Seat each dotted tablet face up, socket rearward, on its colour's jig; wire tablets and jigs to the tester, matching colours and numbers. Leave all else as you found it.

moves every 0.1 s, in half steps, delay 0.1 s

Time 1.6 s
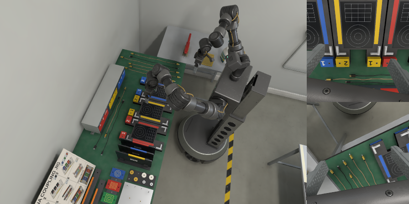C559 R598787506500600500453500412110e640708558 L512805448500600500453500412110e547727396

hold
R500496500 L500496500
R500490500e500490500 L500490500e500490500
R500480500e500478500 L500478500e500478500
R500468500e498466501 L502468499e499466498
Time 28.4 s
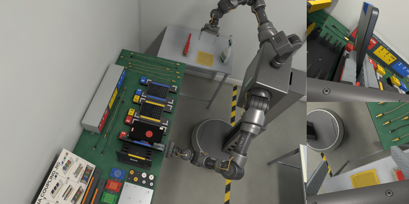C559 R619775559486594469409500541110e689699597 L519823367405509529521450584007e626780316

L538514621539500494500e516576552
L539514632533502496500e520584564
L538514630530502498500e519584572
L538514630529502496500e519582581
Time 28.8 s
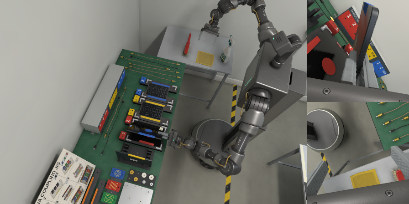C559 R619775559486594469409500541110e689699597 L527827390405507532517427566007e629794326

L538516630529502496500
L536514631529502496500
L536516631529500496500
L535514629529500496500
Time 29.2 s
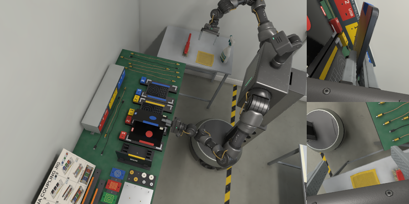C559 R619775559486594469409500541110e689699597 L534831416406505533513414550007e632810344

L538516630529500496500
L538516630529502496500
L538514630529502496500
L537514628528502494500
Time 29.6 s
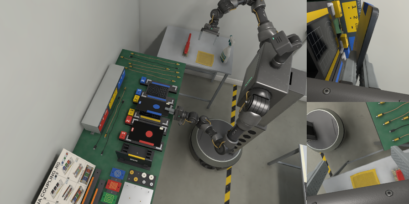C559 R619775559486594469409500541110e689699597 L541834443406503533508406532007e637822367

L537514628528500494500
L538514630529500496500
L536518626527500497500
L532528611523502497500
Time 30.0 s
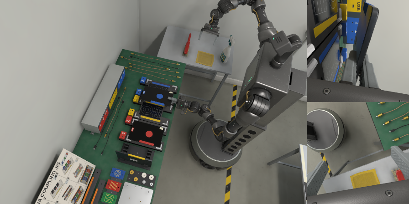C559 R619775559486594469409500541110e689699597 L548838469406501534503401513007e643826392

L526542587518502496500
L520552555
L511550530
L504532509
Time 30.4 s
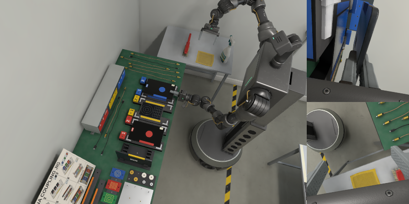C559 R619775560486594469409500541110e689699597 L553846488406500534500400500007e646824412

hold
L501498497502500504500
hold
hold
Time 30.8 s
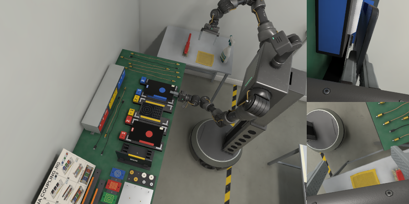C559 R619775560486594469409500541110e689699597 L553851489406501534499400500007e646824416

Le491498500
Le483498497
Le477498497
L499498498
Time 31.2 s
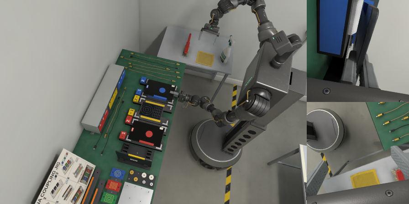C559 R619775560486594469409500541110e689699597 L553851489406500534500400500007e644823415

L497504497
L497510497502498504500
L499512498
L500510500
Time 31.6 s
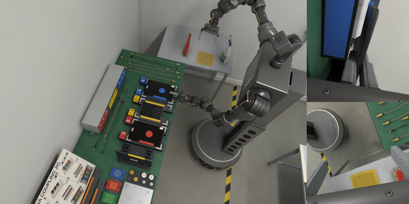C559 R619775559486594469409500541110e689699597 L553853489406500534500400500007e642823416

L502510499e490496511
L502506499e489496509
Le492496506
hold
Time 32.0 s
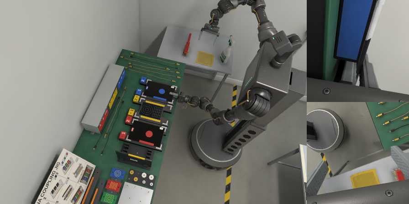C559 R619775560486594469409500541110e689699597 L553855489406500533500400500007e641822418

hold
L500498500
hold
L500498500500500500510
hold
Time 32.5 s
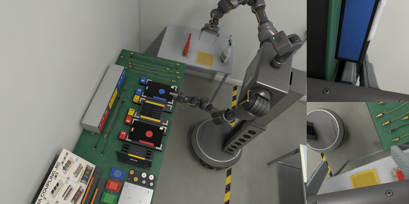C559 R619775560486594469409500541110e689699597 L553855489406500533500400500007e641822418

hold
hold
L502502499
L521500493
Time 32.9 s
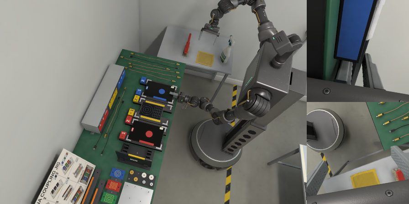C559 R619775560486594469409500541110e689699597 L553855489406500533500400500017e641822418

L548500485
L573500478
L584498473500500500515
L570496451493500503500
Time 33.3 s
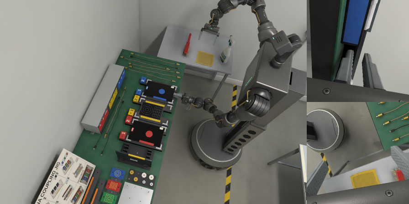C559 R619775560486594469409500541110e689699597 L563855486406500533500400500017e646824414

L543492424483500505500
L504488395473500508500
L477486379467500510500
L462484370464500512500
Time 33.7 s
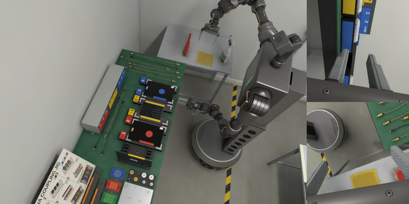C559 R619775560486594469409500541110e689699597 L570853470406501533503401514032e652827396

L462486370462500513500
L462484370463500510500
L464484369463500510500e462466381
L465484371464500512500e463458387
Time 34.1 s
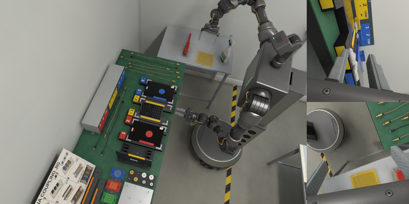C559 R619775560486594469409500541110e689699597 L563850443406504533510409539032e646824370

L464486369464500512500
L462484370463500510500
L463482372463500510500
L464484374463498510500
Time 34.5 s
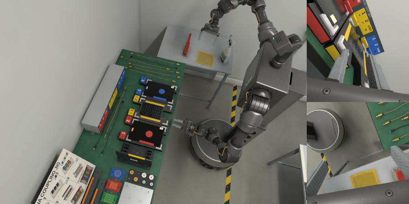C559 R619775559486594469409500541110e689699597 L555847416406505532517423562032e639814347

L465486371461498511500
L464484369461500511500
L461484368463500510500e472426432
L462484370463500510500e474430442
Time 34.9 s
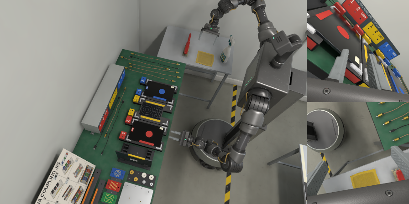C559 R619775559486594469409500541110e689699597 L548844390405507531522444580032e635800329

L463484372463498510500e478434451
L465484371463498510500
L465484371463500510500
L465484371463500510500
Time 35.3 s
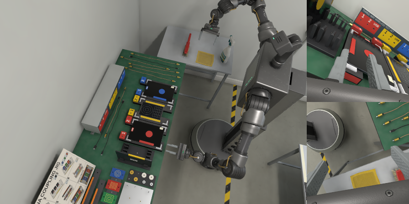C559 R619775559486594469409500541110e689699597 L541841363404508528524469592032e630786319

L463484372463500510500
L450488389467498510500
L436492410471498509500
L429502453482498504500
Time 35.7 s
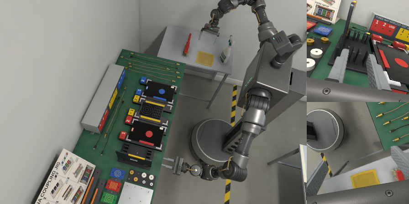C559 R619774559486594469409500541110e689699597 L532838339404508526526494596032e627778314

L432506489
L454508510
L480504509
L499502503500500500500
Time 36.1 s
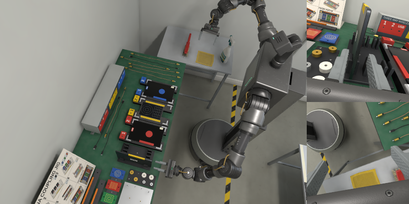C559 R619775560486594469409500541110e689699597 L520839336404509526526500597032e623781318

hold
hold
hold
L483502505
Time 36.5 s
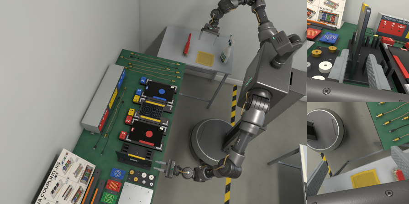C559 R619774559486594469409500541110e689699597 L521839336404509526526500597032e623782319

L467502510
L456502513
L453504512
L453504512
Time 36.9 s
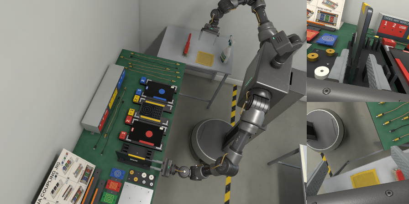C559 R619775559486594469409500541110e689699597 L514839338404508526526500597032e620784322

L461504511
L479502507
L492502501
L500500500
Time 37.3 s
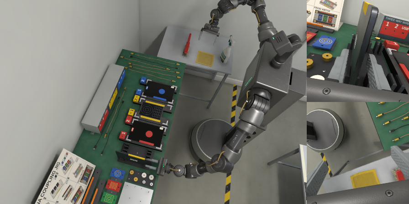C559 R619775559486594469409500541110e689699597 L507840340404509526526500597032e616787326

L500498500500500500468
hold
L500500500
hold
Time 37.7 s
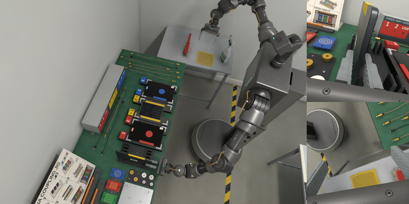C559 R619775559486594469409500541110e689699597 L507840340404509526526500597010e616787327

hold
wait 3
L500486500
L500470500
L500442500
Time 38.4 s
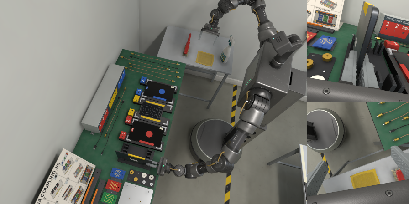C559 R619775559486594469409500541110e689699597 L507839340404510525525500597007e616787326

L501420502
L506410508508500503500
L510416517516500502500
L519448533531500497500
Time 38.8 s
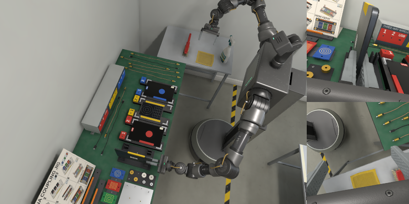C559 R619774559486594469409500541110e689699597 L508825340404511525525497597007e616773317

L527484545543502494500
L532504552551502491500
L532506552551500491500
L532508558550498489500e508524508
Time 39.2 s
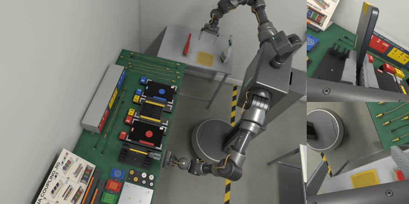C559 R619775559486594469409500541110e689699597 L513822349405510528524467591007e617769314

L534512566550500489500e508532512
L536514585551502491500e510544517
L537518602550500493500e514560527
L536520615545500493500
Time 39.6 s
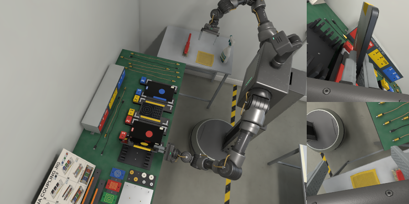C559 R619775559486594469409500541110e689699597 L520825364405508531518435574007e619774315

L536520620541502495500
L536522624540502496500
L535522622539500494500
L535522622541500493500
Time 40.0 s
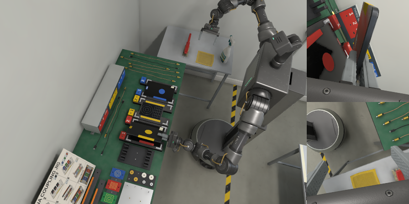C559 R619775559486594469409500541110e689699597 L526830389405505532513416552007e622789324

L534522621541502493500
L535522622539502494500
L536522624539502494500
L535522622539500494500e519564597
